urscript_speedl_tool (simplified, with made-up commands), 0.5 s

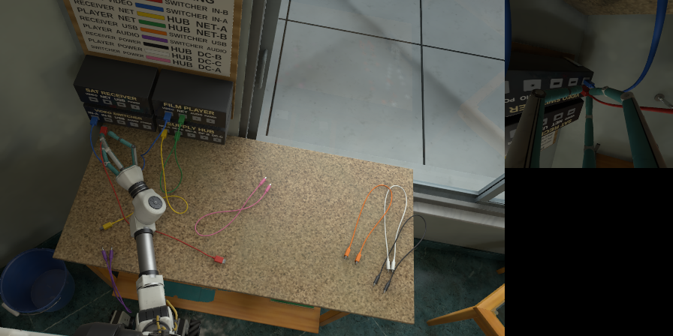R -383 1244 705, -59 -11 80, -77 -22 -59, 13, tips 0 -22 200, 8 3 200, -7 5 200. Base. Camera 1419, 8 89 44, 100 -8 0

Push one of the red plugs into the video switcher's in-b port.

speedl(in_tool([0.008, 0.022, 0.023, 0.00, 0.00, 0.00]), a=5)
rq_move(242)
set_thumb([0.000, 0.000, 0.000])
set_index([0.000, 0.000, 0.000])
set_middle([0.000, 0.000, 0.000])
set_base([0.000, -0.030, 0.000])
